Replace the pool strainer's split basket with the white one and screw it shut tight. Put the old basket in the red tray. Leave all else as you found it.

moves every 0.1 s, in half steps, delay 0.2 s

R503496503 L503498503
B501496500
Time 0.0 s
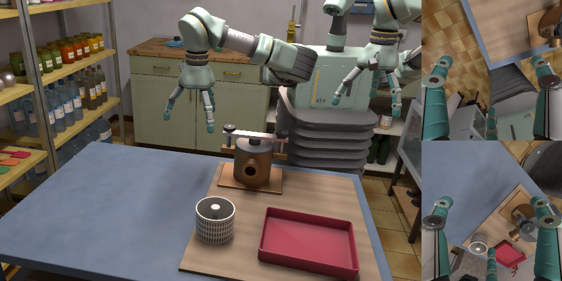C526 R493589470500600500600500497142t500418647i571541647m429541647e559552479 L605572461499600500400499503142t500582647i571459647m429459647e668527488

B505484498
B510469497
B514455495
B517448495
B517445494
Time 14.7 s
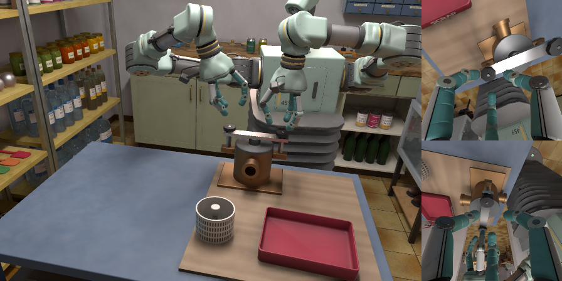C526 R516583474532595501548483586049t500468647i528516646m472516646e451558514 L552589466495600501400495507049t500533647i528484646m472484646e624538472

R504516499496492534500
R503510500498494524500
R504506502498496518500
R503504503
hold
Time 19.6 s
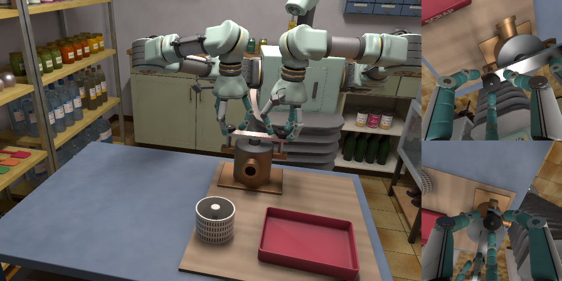C526 R517596472504600499545499589046t500470647i527516647m473516647e456556507 L553596465495600501400495507046t500531647i527484646m473484646e625542470

R503496503500490500500t500506497i491494496m509495496 L501498501500488500500t500499500i497502500m503502500
R503498503500486500500t500516491i478487487m521487486 L504498502501486499500t500490495i488507494m511507494
R503498503500482500500t500525484i468481476m532481475 L504500502501482499500t500478487i473515482m525515483
R503496503499472501500t500529483i465479473m535481473 L503500503501474499500t500476487i471516481m527516481
R503494503497460500500t500528483m536481472 L503498503500460500500t500478488i473514482m526516482
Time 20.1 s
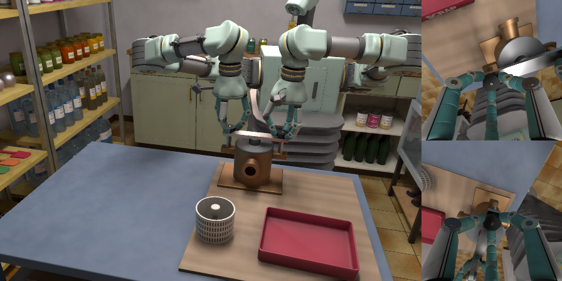C526 R516597472504600500540499592028t500479646i519512647m481510647e456556507 L553596465496600501400496501028t500522647i520489646m481489646e625542470

R503494503496432501500t500528483i466479473m537480471 L503496503503432500500
R503494503494402500500t500529482i465479472m537480470 L503496503503402500500
R503494503493378501500i464479471m538479469 L503496503506378500500i473513483
R503494503493368501500t500530481m538479468 L503496503504368499500
R503494503493364501500 L503496503504364499500t500476486i469515479m529519478
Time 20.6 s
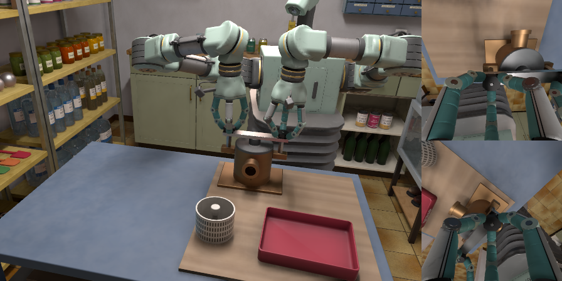C526 R516597472505600499500501600026t500480646i519511646m481510646e456555508 L553597465496600501408497462026t500520646i519490645m482489646e625543469

R503494503493362501500 L503496503504362499500t500473484i466517476m532521475e495522491
R503494503493362501500m538479469 L501496504506362500500t500470481i463518471m535522470
R503494503493360501500 L501496504506362500500
R501494501493360501500 L501496504506362500500t500471482
R501494501493360501500 L501496504506362500500
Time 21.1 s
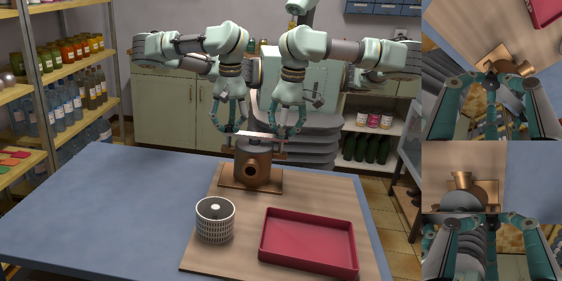C526 R517597472504600500420504560026t500480646i519510646m481510646e456553509 L553597464496600501475499403026t500520645i519490645m481489646e625546468

R501494501493362501500 L501496504506362500500
R501494501494362500500 L501496504506362500500
R501494501493362498500 L498496504507362499500
R501494501493362498500 L498496504506362500500
R501494501492362500500 L498496504506362500500
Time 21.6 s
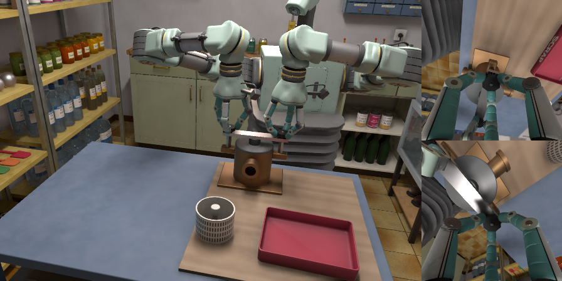C526 R517597472504600500404504471026t500480646i519510646m481510646e457550510 L553597465496600500563503422025t500519645i519490645m481488646e625549467

R501494501492360500500 L500494503506362500500
R501494501492360500500i463481471 L499494501506362500500e492532491
R501494501494364500500 L499494501506364500500
R503494500494396500500 L499496501504396502500
R503494500497436500500 L500496500503436503500
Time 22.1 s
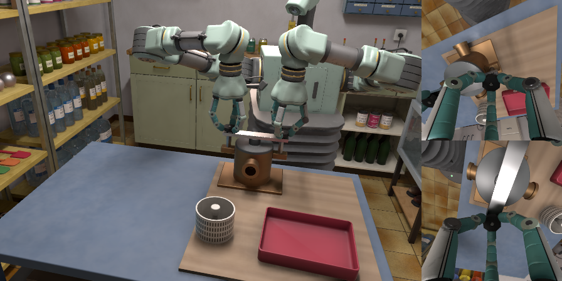C526 R516597472504600499467501406026t500480646i519510646m482510646e457549511 L553597465497600501600503505025t500520645i519490645m481489646e623553466

L500496500
Li463517471m535523470
hold
hold
L501498501500500500500
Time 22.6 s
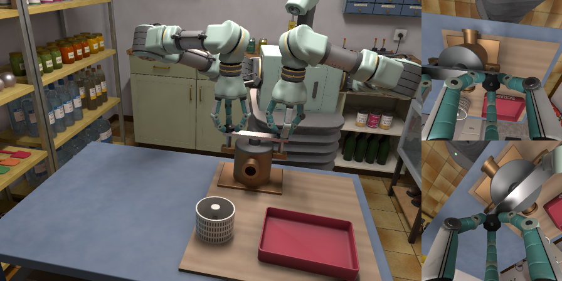C526 R516597472504600500504499400026t500480646i519511646m482510646e457548511 L553597465496600501591503541025t500520645i518490645m481489646e623557465

hold
hold
hold
L503498503500500500500
hold
hold
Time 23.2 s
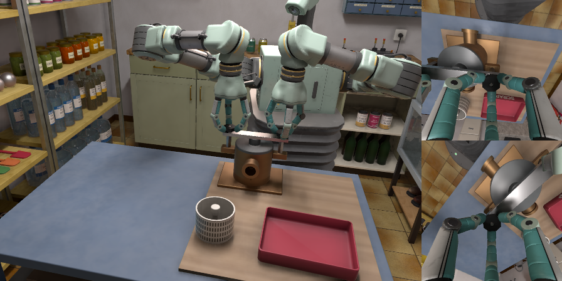C526 R516597472504600500504499400026t500480646i519511646m482510646e457548511 L553597465497600501591502542025t500519645i518489645m481489646e622557465

Lt500473483
Rt500525486i468484478m531482478 Lt500477488i469515479m530519478
R501494499499502499500t500510496i486493494m513492494 L501496501500504503500t500491496i487506494m513508494
R501494499499506499500t500499500i501500500m500500501 L500496500500508503500t500501500i501500500m500500501
R501496499500520497500t500498500i501501500m499501500 L501496499498522504500t500502500i502499500m499499500
R501496499501540499500t500498499i502502499m498502499 L501498499500538503500t500502500i502499500m498499500
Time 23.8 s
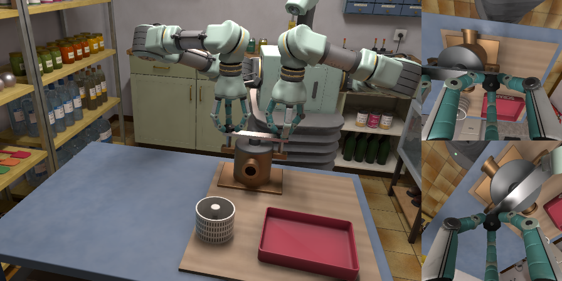C526 R516596472504600499504499400029t500478646i520511647m481510646e457547511 L553596465497600501591503541028t500521645i519488646m479488646e623556465

R503498500504574499500t500498499i503502499m497502499 L501498499497572503500t500503500i503498500m497498500
R501498501504606499500t500492500i507505500m492505500 L501498501496606501500t500509500i507496500m493496500
R503498503506632500500t500491500 L501498501494632503500t500511501
R503498503506644500500t500494500 L503498503494644500500t500508501
R503498503507648499500t500498500 L503496503493648501500t500502500i503499500
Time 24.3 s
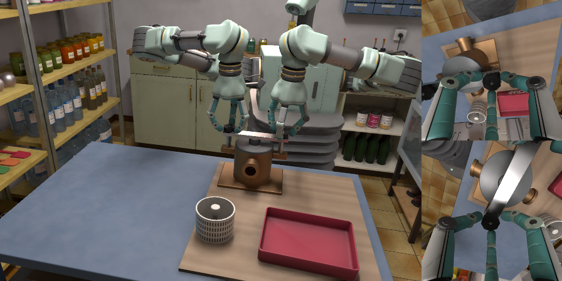C526 R516596472505600499464501407043t500470646i526514646m475514646e457548511 L553597465496600501600504501042t500529646i525485646m474485646e623555465

R503498503507648499500m499501500 L503496503493648501500
R503498503507650499500 L503496503494648503500t500499500e503484506
R503498503507650499500 L503498503494650500500
R503496503506650500500 L503498503494650500500
R503496503506650500500 L503498503493650501500
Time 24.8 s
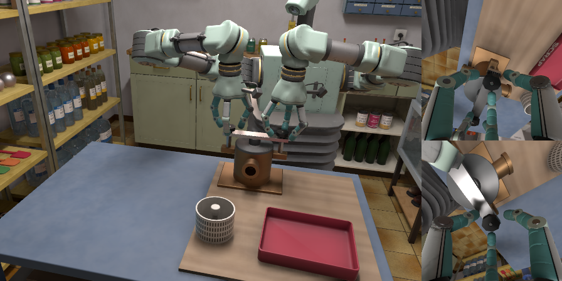C526 R516596472505600500402504480050t500467646i529516647m471516646e456551510 L553596465495600501555503417049t500533646i528483646m472484646e625549467

R503496503506650500500 L503498503494650503500
R503498503506650500500 L503498503494650503500
R503498503507648499500e500510494 L503498503493650501500
R501498501507648499500 L501498501493648501500
R501496501507648499500 L501496501493648501500
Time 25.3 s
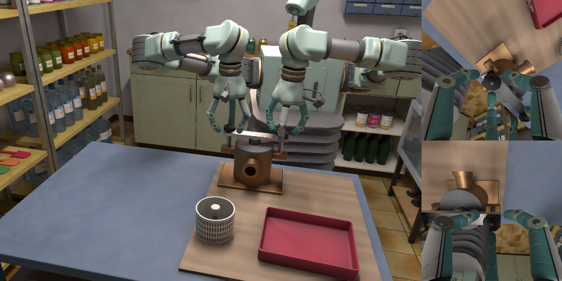C526 R516596472504600499432503573050t500467646i529516647m471516646e456554508 L553597465496600501458499409049t500533646i529483646m471484646e625545468

R503498503506650500500 L501496501493648501500
R503498503506650500500 L503496503496650501500e499496501
R503498503506650500500 L504498502496650501500
R503498503507650499500 L504498502496650501500
R501496501507650499500 L503498503493650501500
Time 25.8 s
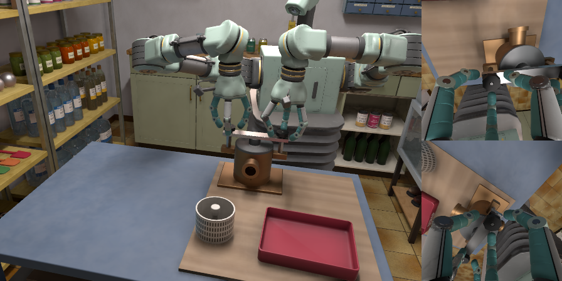C526 R516596472504600499525500597050t500467646i529516647m471516646e456556507 L553596465496600501401496487049t500533646i529483646m471484646e625542470

R503498503507650499500 L503498503493650501500
R503496503506650500500 L503498503493650501500
R503498503506648500500 L503498503494650503500
R503496500506648500500 L501498501494648503500
R503498500507648499500 L503496503494648503500
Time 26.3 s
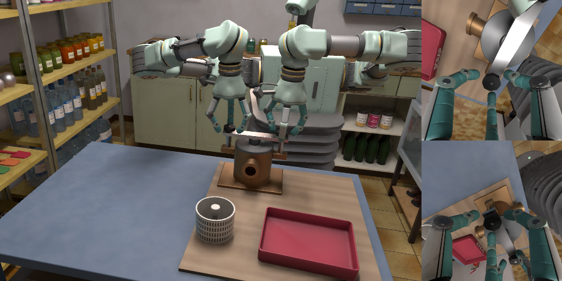C526 R516596472504600499596496529050t500467646i529516647m471516646e456560505 L553597465496600501437497578049t500533646i529483646m471484646e625540470

R503498503507650499500 L501496501493648501500
R503498503507650499500 L503496503493650501500
R503498503507644499500 L503498503494646500500
R503496503504608499500 L503498503496610501500
R501496501503564500500
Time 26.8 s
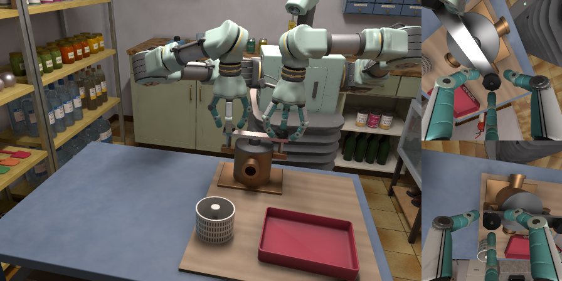C526 R516596472504600499576496435050t500467646i529516647m471516646e457564503 L553596465495600501532501595049t500533646i529483646m471484646e625538471

R503496503500526500500 L501498501499526501500
R503498503
hold
hold
R501498501500496500500t500506500i493496500m506497500 L503498503500494500500t500493500i494503500m506503500
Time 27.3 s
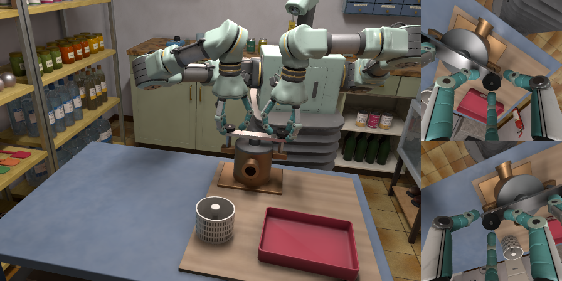C526 R516596472505600499546497411050t500467646i529516647m471516646e458567501 L553596465495600501565502576049t500533646i529483646m471484646e626538472

R503498503500492500500t500511500i489494500m510494500 L503498503501490499500t500489500i490506500m510506500
R503498503499486501500t500511500i489494500m510494500 L503498503501486499500t500489500m510506500
R503496503499482501500t500511501i491495500m510494500 L503498503501482499500t500490500i490506500m510506500
R501496501499470501500t500499500i499499499m504498500 L501496501500472500500t500498499i498501499m502501499e496510496
R503498500497456500500t500507496i489493494m510494495 L501498501500456500500t500490494i488507493m513507492
R503500500497422500500t500516491i479486486m521489487 L501498501503424500500t500482489i478513485m523514484
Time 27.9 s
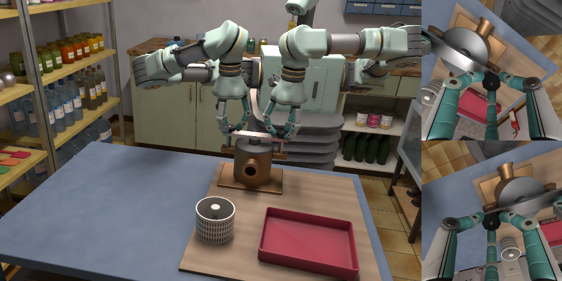C526 R516596472504600499551497414030t500477647i519512648m480511647e458566501 L553596465496600501561501580030t500523647i520488647m480488647e625538472

R503498503494392500500t500517492i478486487 L501496501503392500500t500481490i477513486m523514485
R503496503493368501500i479487488 L503494503506368500500t500486494i483508491m516510491
R503496503493358501500m518489489 L503494503504356499500t500486494i482507491m516511491
R501496501493354501500t500517492i478485487m520488488 L503494503506352500500t500484492i480508489m519513488
R501496501493352501500t500519491i475483484m523486485 L503494503504352499500t500481491i477510487m521514486
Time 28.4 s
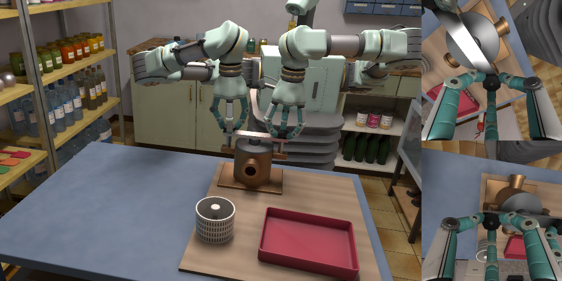C526 R517597472505600499587496452027t500477646i518511646m482511646e457564503 L553597465496600501513500599027t500522646i520491645m482489646e625539471

R501494501493352501500t500521490i473482482m525485483 L503494503506352500500t500479489i474511485m524516484
R500494500493352501500t500522489i473481481m526484482 L503494503506352500500
R500494500493354501500 L503494503506352500500e499516493
R500494500492354500500i473480481 L503494503507352499500
R500494500492354500500 L503494503507352499500
